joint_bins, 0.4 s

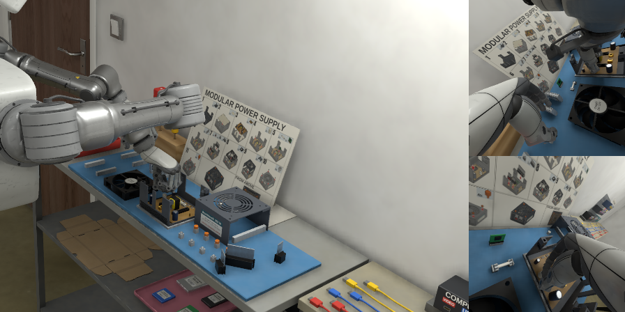R joints 89 9 -96 67 -112 93 -45, 599 57 45, 0 0 -100, 56 -83 0, 0, tips 19 44 122, 21 55 124, 7 47 76, -11 43 69. L joints 51 70 -64 115 62 -44 24, 635 259 109, 0 0 -100, -78 63 0, 44, tips 14 -21 134, 25 -81 135, 7 -81 136, -11 -43 71. Torso joints 782. Base. Camera -435 -1270 922, 64 65 -41, 74 -67 9

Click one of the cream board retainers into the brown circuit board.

126 126 126 125 126 126 128 1 128 126 129 127 130 129 128 128 126 128 129 126 128 128 128 128 128 128 128 108 128 128 128 128 128 128 128 128 128 128 128 128 128 128 128 128
